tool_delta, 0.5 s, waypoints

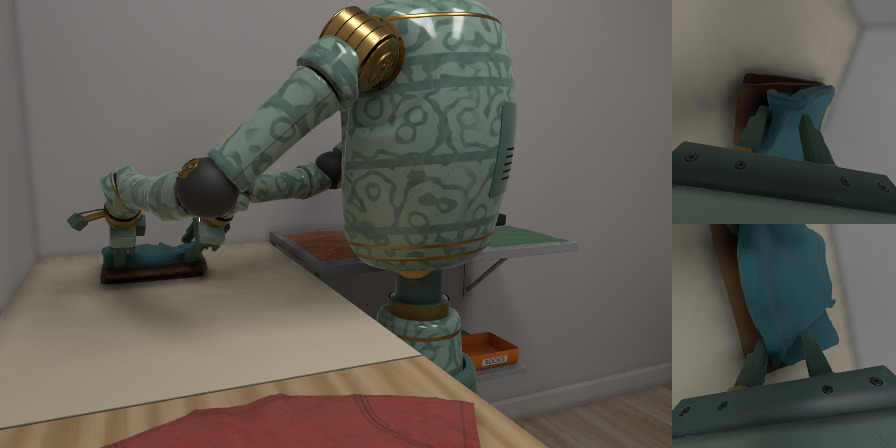R -333 257 1174, -59 66 46, -26 -70 67, 40. L -469 255 1120, -35 71 61, -27 -70 66, 40. Base. Camera 1125, 0 17 99, 100 0 0

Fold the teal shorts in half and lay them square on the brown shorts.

R503493463501499500503 L502493464500500500503 B500500500
